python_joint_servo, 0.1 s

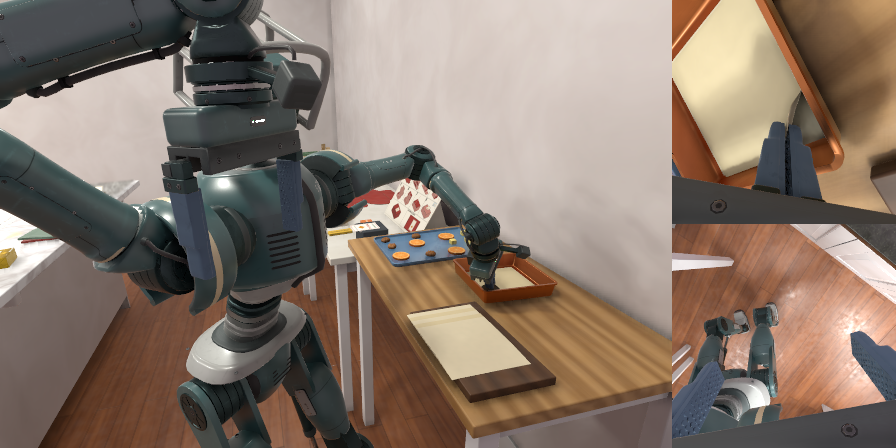R joints 6 135 28 106 -35 102 -148, 294 -295 432, 0 0 -100, 0 -100 0, 110. L joints 101 74 -123 115 -120 86 39, 385 454 46, 5 47 -88, -11 -88 -47, 2. Torso joints 438. Base. Camera 546 -541 563, -51 79 -33, 85 52 -5
right.servo_j([0.110, 2.363, 0.494, 1.857, -0.613, 1.782, -2.577])
right.gripper.move(0.110)
left.servo_j([1.766, 1.297, -2.150, 2.002, -2.091, 1.494, 0.682])
left.gripper.move(0.002)
torso.move(0.438)
base.move(0.000, 0.000, 0.000)

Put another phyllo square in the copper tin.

left.servo_j([1.767, 1.298, -2.149, 2.002, -2.091, 1.494, 0.681])
left.gripper.move(0.014)
